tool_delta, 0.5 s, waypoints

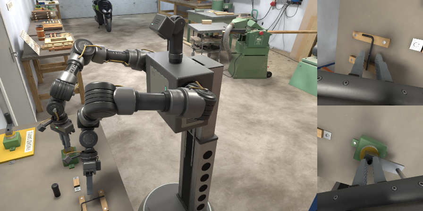R -443 699 864, 0 100 0, -86 0 52, 14. L -280 751 633, 3 85 -52, -33 50 80, 24. Base. Camera 807, 0 50 87, 100 0 0

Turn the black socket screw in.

R500500499500500366500 L500500500
